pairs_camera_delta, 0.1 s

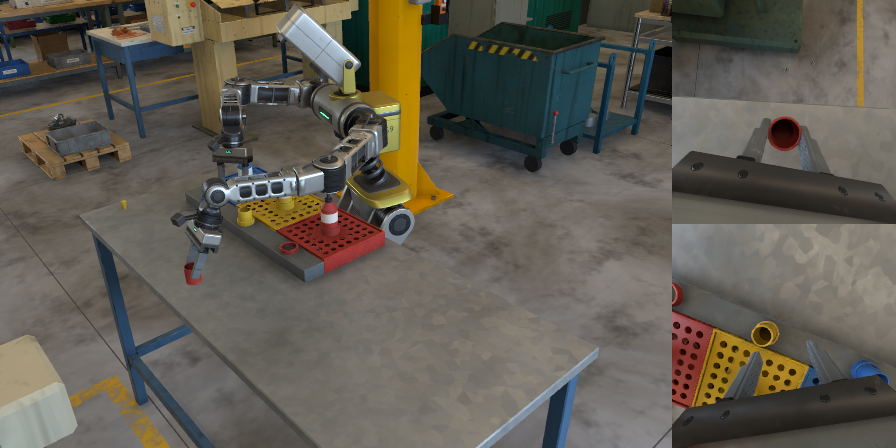R -308 -115 1836, -1 96 28, -96 -8 27, 62. L -357 114 1518, -33 91 25, -50 -39 77, 38. Base. Camera 904, -4 -88 -47

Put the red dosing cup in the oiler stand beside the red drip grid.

R: position x=-24 y=-15 z=+21 rotation rx=+1.6 ry=+8.0 rz=+2.9 | L: position x=+11 y=-19 z=+1 rotation rx=+0.1 ry=+2.2 rz=+1.2 grip=-5
